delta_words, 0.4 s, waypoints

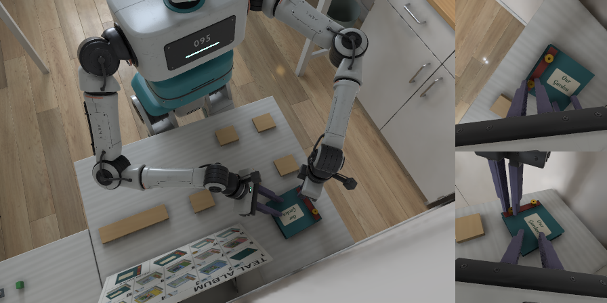R 186 986 275, 74 66 -11, -15 0 -99, 35. L 269 982 323, 0 100 0, -35 0 -94, 17. Base. Camera 1024, 3 90 43, 100 -3 0

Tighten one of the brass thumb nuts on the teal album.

R left 1 down 3 tipaway 0 L near 1 cw 54 close 17 B500500500
